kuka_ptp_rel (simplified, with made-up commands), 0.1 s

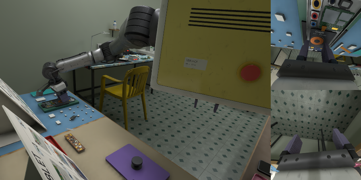R joints 81 18 -116 99 -104 64 -94, 448 -35 908, 0 0 -100, 0 -100 0, 94. L joints 64 39 125 86 -63 -88 24, 138 709 892, 29 -11 -95, 35 94 0, 40. Torso joints 446. Base. Camera -499 28 1310, 87 34 -37, 40 -91 9

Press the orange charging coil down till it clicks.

R: PTP_REL {A1 -0.04, A2 -0.04, A3 -0.01, A4 0.05, A5 -0.04, A6 -0.01, A7 0.10}
L: PTP_REL {A1 -0.74, A2 -1.91, A3 -1.49, A4 0.71, A5 -0.62, A6 2.77, A7 1.64}
L: GRIP(0.0)
